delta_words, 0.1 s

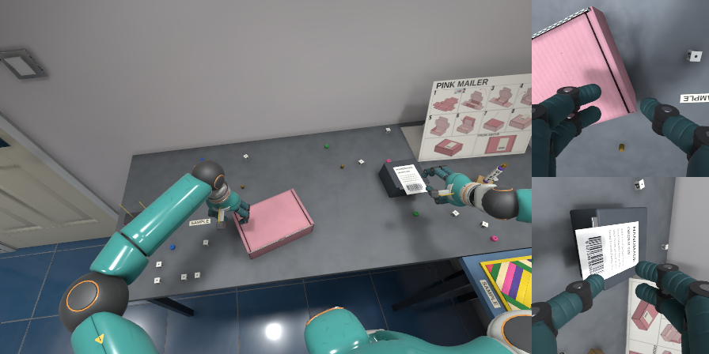R 477 701 442, -10 70 70, -11 -71 69, 28, tips 0 -23 145, 12 22 147, -12 22 146. L -134 705 336, 8 100 3, -100 8 2, 35, tips 0 27 145, 12 -25 147, -12 -26 147. Base. Camera 848, -4 83 56, 100 5 0

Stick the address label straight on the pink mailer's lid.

R left 4 down 43 near 1 tipaway 0 open 1t500500500i500499500m500500500 L down 1 tipaway 0 open 1t500500500i500500500m500500500 B500500500
